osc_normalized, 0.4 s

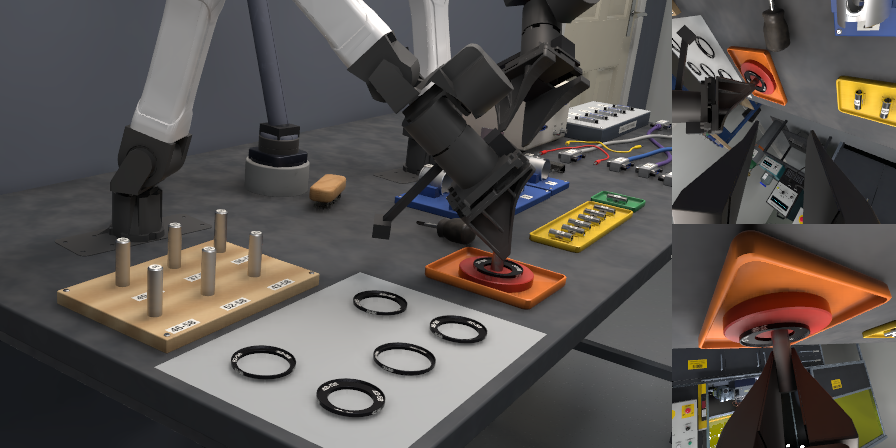R 439 -46 44, 51 54 -67, -72 69 0, 15. L 328 138 145, 43 -57 -71, 36 82 -44, 45. Camera 940 -905 378, -63 71 -31, 73 68 8

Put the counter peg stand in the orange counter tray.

[0.002, 0.001, -0.003, 0.005, -0.003, -0.002, -0.32, 0.000, 0.000, 0.000, 0.000, 0.000, 0.000, -0.19]
